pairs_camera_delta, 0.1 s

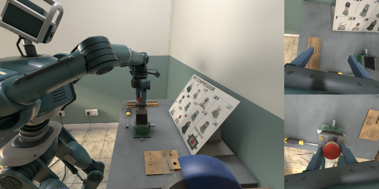R -6 30 734, 1 93 38, 44 34 -83, 52. L 14 -82 948, 51 82 27, -13 38 -92, 98. Base. Camera 497, -1 -93 -38

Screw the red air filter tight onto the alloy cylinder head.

R: position x=+0 y=+0 z=+0 rotation rx=+0.2 ry=-27.4 rz=-11.0
